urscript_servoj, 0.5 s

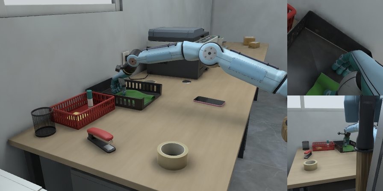R joints 8 65 22 38 -35 44 24, 1153 -86 26, 1 0 -100, 98 -19 1, 47, tips 15 15 125, 21 79 126, 4 75 126, -12 77 122, -28 77 109. Torso joints 413. Camera 422 1000 483, 44 -83 -35, -89 -46 -2
servoj([0.1390, 1.1357, 0.3810, 0.6680, -0.6097, 0.7611, 0.4202])
rq_move(129)
set_thumb([0.015, 0.015, 0.125])
set_index([0.021, 0.079, 0.126])
set_middle([0.004, 0.075, 0.126])
set_ring([-0.012, 0.077, 0.122])
set_little([-0.028, 0.077, 0.109])
set_torso([0.413])

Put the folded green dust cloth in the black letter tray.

servoj([0.1451, 1.1084, 0.3729, 0.7244, -0.6133, 0.7357, 0.4407])
rq_move(178)
set_thumb([0.015, 0.024, 0.125])
set_index([0.021, 0.066, 0.126])
set_middle([0.004, 0.066, 0.126])
set_ring([-0.012, 0.067, 0.122])
set_little([-0.028, 0.068, 0.109])
